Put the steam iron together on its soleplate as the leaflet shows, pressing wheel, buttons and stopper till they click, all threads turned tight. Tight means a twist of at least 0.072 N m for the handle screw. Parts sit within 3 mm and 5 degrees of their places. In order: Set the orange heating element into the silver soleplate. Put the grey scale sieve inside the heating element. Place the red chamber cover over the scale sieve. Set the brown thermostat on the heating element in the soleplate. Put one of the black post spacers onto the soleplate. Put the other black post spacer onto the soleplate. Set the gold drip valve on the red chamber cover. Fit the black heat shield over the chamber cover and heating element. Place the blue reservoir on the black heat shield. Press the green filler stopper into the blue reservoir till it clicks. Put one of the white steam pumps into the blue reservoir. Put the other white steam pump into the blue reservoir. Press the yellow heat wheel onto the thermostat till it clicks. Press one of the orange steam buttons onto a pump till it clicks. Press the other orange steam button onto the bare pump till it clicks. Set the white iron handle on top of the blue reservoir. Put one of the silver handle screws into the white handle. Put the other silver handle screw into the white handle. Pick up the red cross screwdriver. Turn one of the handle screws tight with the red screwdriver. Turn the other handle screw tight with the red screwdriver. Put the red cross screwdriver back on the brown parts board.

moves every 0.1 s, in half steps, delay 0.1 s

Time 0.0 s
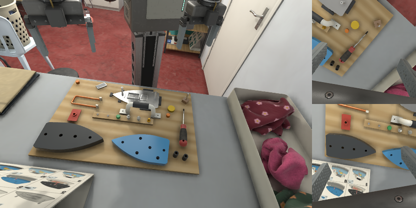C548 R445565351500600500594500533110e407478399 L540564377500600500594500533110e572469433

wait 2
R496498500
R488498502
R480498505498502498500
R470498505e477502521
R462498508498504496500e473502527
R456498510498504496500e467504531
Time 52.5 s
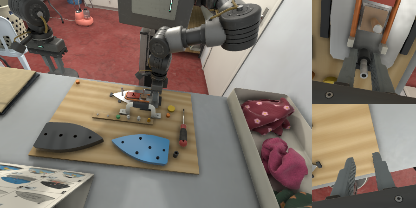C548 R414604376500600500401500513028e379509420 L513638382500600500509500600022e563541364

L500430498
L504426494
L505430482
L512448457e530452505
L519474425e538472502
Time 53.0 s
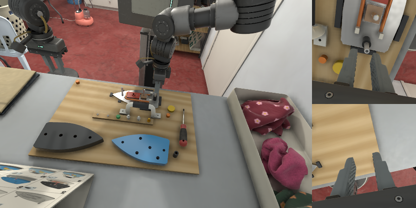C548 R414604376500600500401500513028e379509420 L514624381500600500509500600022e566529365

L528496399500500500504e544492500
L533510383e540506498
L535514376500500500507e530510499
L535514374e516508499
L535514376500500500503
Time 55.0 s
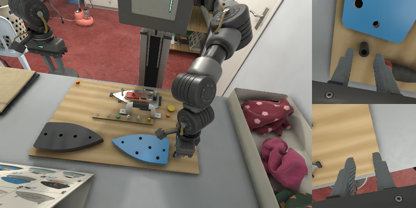C548 R414604376500600500401500513028e379509420 L533633311500600500508500600032e558542364

L500530500
L498524500
L500520500
L500512500
hold
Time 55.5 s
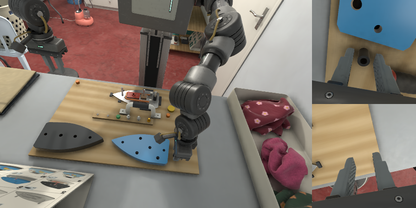C548 R414604376500600500401500513028e379509420 L533641311500600500508500600032e556548365

hold
hold
L500500500500500500479
hold
hold
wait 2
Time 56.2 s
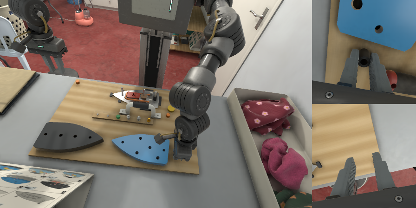C548 R414604376500600500401500513028e379509420 L533641311500600500508500600017e556548365

hold
L500488502
L500470502
L500446500
L500432500
L498424502
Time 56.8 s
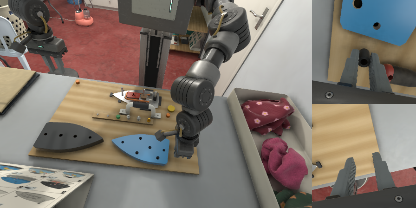C548 R414604376500600500401500513028e379509420 L533636311500600500508500600017e558544364

L496424506
L487434519
L471450537
L452470560
L437484579
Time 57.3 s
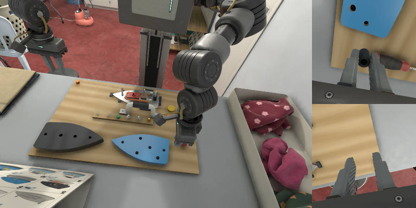C548 R414604376500600500401500513028e379509420 L530620314500600500509500600017e562532365

L428496591
L424498595
L424498597
L424498595e472488505
L424498595e460482508
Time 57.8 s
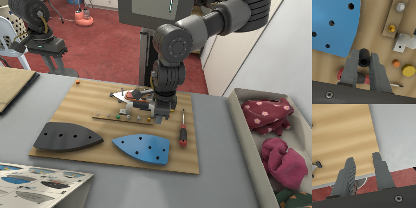C548 R414604376500600500401500513028e379509420 L512618337500600500508500600017e563528365

L424498595
L424498597
L426498595
L424498595e435492517
L424498595e427482523
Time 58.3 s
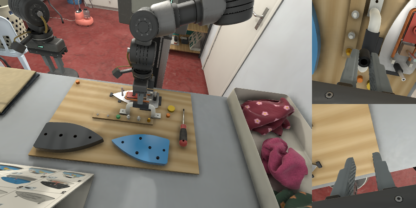C548 R414604376500600500401500513028e379509420 L494618359500600500508500600017e552526367

L426498593e423486527
L426498593
L431504585
L445512570
L460522550
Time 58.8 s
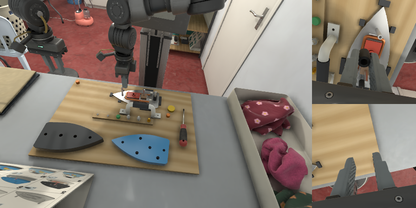C548 R414604376500600500401500513028e379509420 L478617378500600500508500600017e534524373

L479530527
L490530512
hold
hold
hold
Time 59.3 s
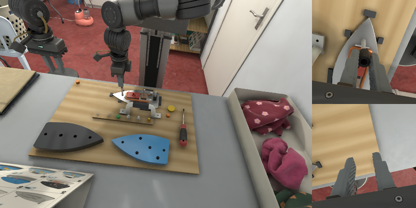C548 R414604376500600500401500513028e379509420 L473623385500600500508500600017e527529375

hold
L502502500
L504504498
L504508498
L502508500
L500508502
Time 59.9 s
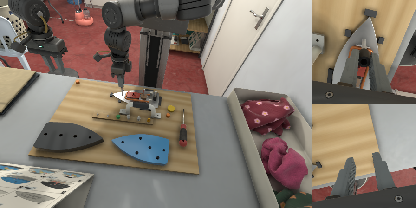C548 R414604376500600500401500513028e379509420 L473624385500600500509500600017e528529375

L500508502
L500508500
L500506498
L500504498
hold
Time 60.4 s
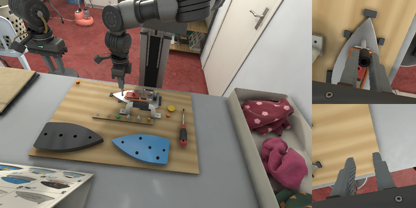C548 R414604376500600500401500513028e379509420 L473626385500600500509500600017e527531375

hold
hold
L500510500
L500522500
L502530502
L502532502
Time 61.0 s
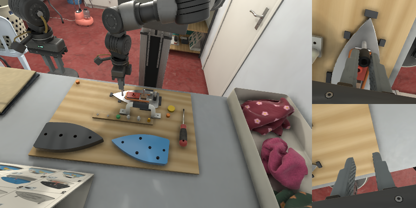C548 R414604376500600500401500513028e379509420 L473628385500600500509500600017e527532375

L500534502
L500534500
L500532500
L500528500
L500522500
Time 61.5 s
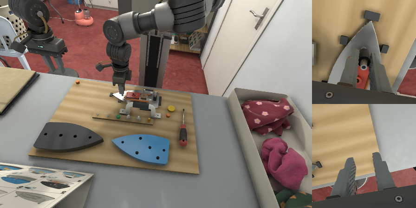C548 R414604376500600500401500513028e379509420 L473636385500600500509500600017e526538375

L500516500
L500508500
hold
hold
L500500500500500500510
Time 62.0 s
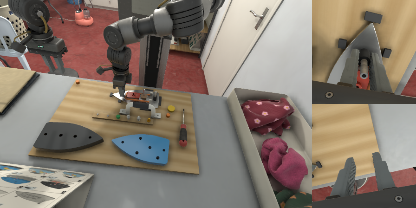C548 R414604376500600500401500513028e379509420 L473639385500600500509500600017e526541375

L500500500500500500505
hold
hold
L500496502
L500480500
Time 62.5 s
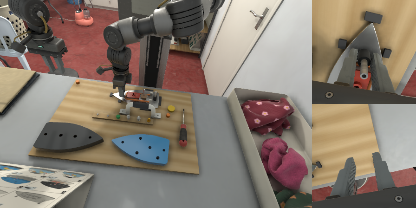C548 R414604376500600500401500513028e379509420 L473639385500600500509500600022e526541375

L500460500
L500442498
L504434498500498500500
L510432490500488500500
L521442479500474500500
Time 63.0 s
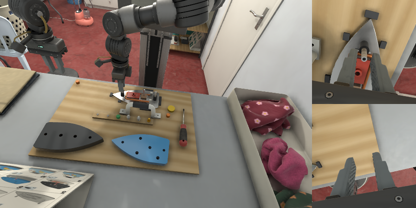C548 R414604376500600500401500513028e379509420 L473628385500600500508500600022e527534375

L538458460500452500500
L554476442500434500500e559486476
L563488429500422500500e563480477
L567492427500418500500e563482479
L565492429500418500500
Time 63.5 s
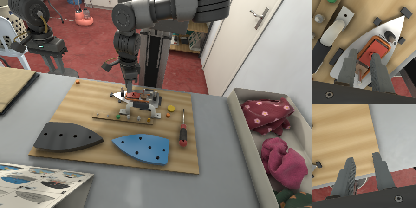C548 R414604376500600500401500513028e379509420 L482621375500600500468500595022e538528370

L565492429500418500500
L565492427500418500500e558488488
L565494427500418500500e556488490
L563500429500420500500e554500490
L560516438500426500500e548524488
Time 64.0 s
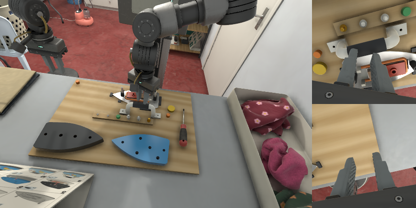C548 R414604376500600500401500513028e379509420 L498619358500600500416500554022e553525367

L542546454500448498500e526536491
L523568475500472498500e504548494
L506568494
L500548500
L500524500
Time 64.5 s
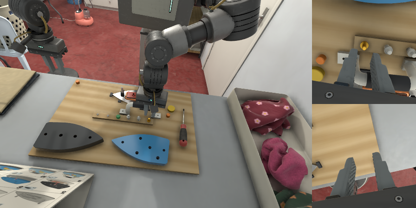C548 R414604375500600500401500513028e379509420 L506630349500600500402500519022e559534365

L500510500
hold
hold
hold
L500518500
L502534500
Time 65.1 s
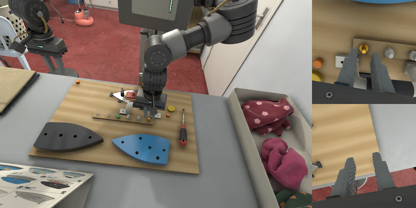C548 R414604376500600500401500513028e379509420 L506632349500600500402500519022e558536365

L502542502
L500532500
L500518500
L500506500
hold
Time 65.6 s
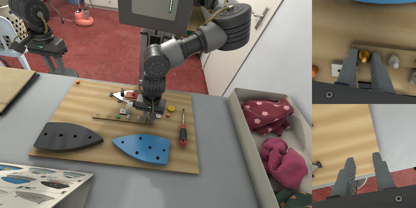C548 R414604376500600500401500513028e379509420 L506640349501600500402501519022e557541365

hold
hold
L500500500500500502478
hold
L500500500500500500500
hold
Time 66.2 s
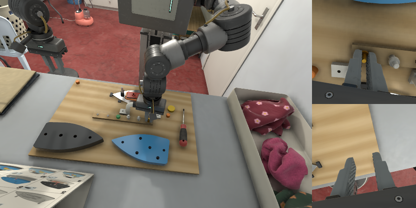C548 R414604376500600500401500513028e379509420 L506640349500600500402500519007e558542364

hold
hold
L500488500
L500468500
L500446500
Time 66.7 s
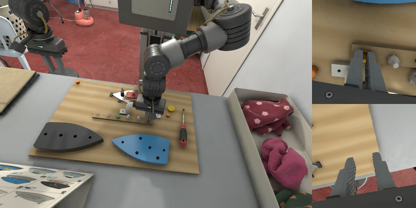C548 R414604376500600500401500513028e379509420 L506639349500600500402500519006e558541364

L500430500
L500424502
L500420502
L493428514
L483440535e492450508
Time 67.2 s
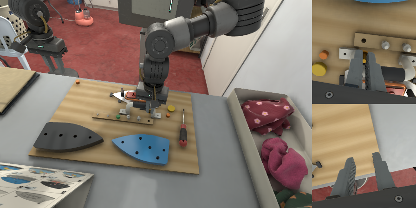C548 R414604376500600500401500513028e379509420 L506622349500600500402500519006e560531365

L466462561e476454511
L453486586e460468512
L444504602
L440512609
L444514602
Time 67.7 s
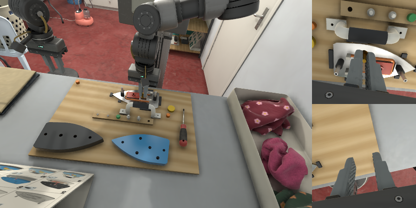C548 R414604376500600500401500513028e379509420 L497616366500600499402500519006e554523367

L452518590
L463532572
L476550547
L487560525
L494554508
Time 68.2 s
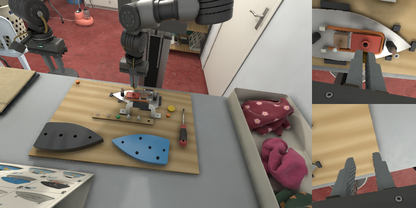C548 R414604376500600500401500513028e379509420 L487624384501600500402501519006e541528369

L500536500500500502500
L502518500
L500504500
hold
hold
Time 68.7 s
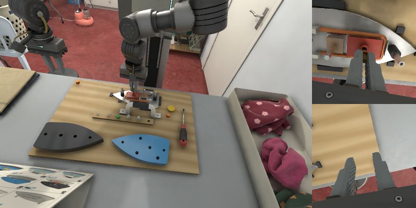C548 R414604376500600500401500513028e379509420 L487630384500600500402500519006e540535369

hold
L500502500
L500506500
L500510500
L500512500
L500512500
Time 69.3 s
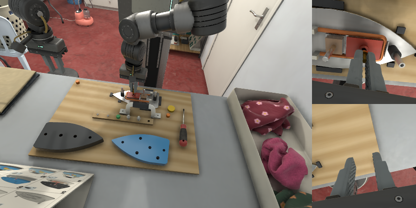C548 R414604376500600500401500513028e379509420 L487632384500600500402500519006e539535369

L500512500
L500512500
L500512500
L502510500
hold
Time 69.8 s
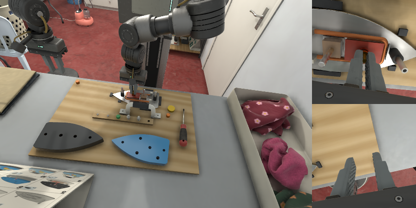C548 R414604376500600500401500513028e379509420 L487635384500600500402500519006e539538369

hold
L500500502
hold
hold
L500500500
L500500500500500500512
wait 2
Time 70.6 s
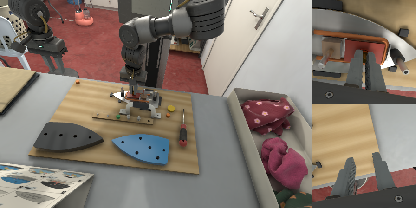C548 R414604376500600500401500513028e379509420 L487635384500600500402500519006e539538369

hold
L500496500
L500478500
L502458498e502462502
L508440494
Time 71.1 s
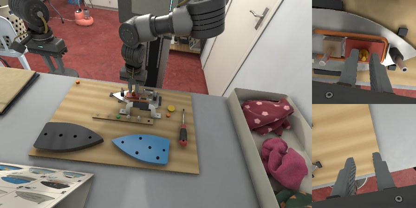C548 R414604376500600500401500513028e379509420 L487633384500600500402500519018e539538369

L517434485
L533442471
L550452452
L569458433
L583460423
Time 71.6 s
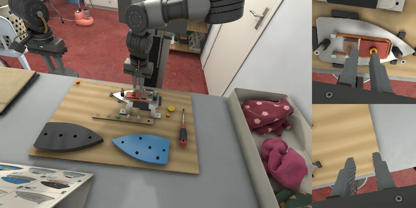C548 R413604376500600500401500513028e379508420 L494620377500600500402500519018e547526368

L589460418
L591460418
L591460416
L589460416e578468507
L585462420e567468511
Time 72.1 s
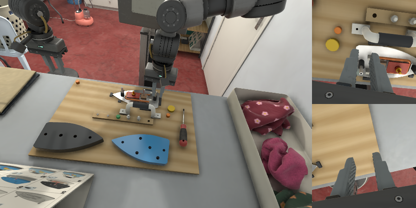C548 R414604376500600500401500513028e379508420 L515610358500600500402500519018e569519366

L577464427
L560472444
L541482462
L521492481
L508496492
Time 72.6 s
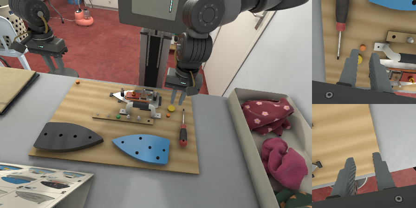C548 R414603376500600500401500513028e379509420 L529604344499600500402499519018e582514368

hold
hold
hold
B503500499
B511500498
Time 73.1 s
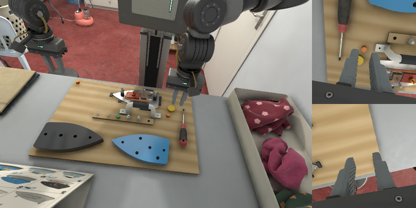C548 R414604376500600500401500513028e379509420 L530603344500600500402500519018e582514368

B516500497
B513500497
hold
hold
hold
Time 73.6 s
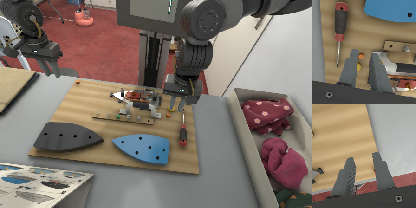C548 R412604370500600500401500514028e378509416 L527604338500600501402500520018e580514363

hold
hold
hold
hold
hold
